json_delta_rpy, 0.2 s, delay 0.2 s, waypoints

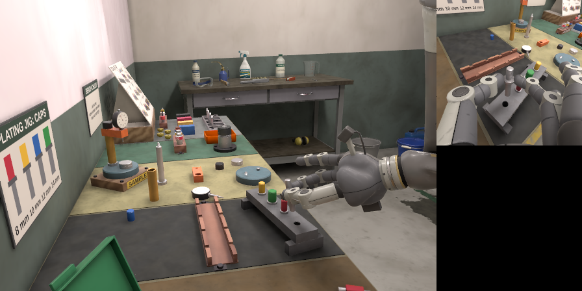R 481 -40 122, 74 -56 -37, -58 -81 5, 16, tips 0 -21 175, 30 96 176, 0 18 177, -30 95 176. Camera 687 592 425, -7 -95 -30, -100 9 -4

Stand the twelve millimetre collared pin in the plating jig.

{"arm": {"position": {"x": -13.4, "y": 14.0, "z": -18.4}, "rotation": {"roll": -5.9, "pitch": -9.8, "yaw": -4.9}, "grip": 0.01, "thumb": {"thumb_x": 0.0, "thumb_y": 24.7, "thumb_z": -10.9}, "index": {"index_x": 0.0, "index_y": -0.3, "index_z": 0.1}, "middle": {"middle_x": 0.0, "middle_y": -37.8, "middle_z": -19.9}, "ring": {"ring_x": 0.0, "ring_y": -0.4, "ring_z": 0.2}}}
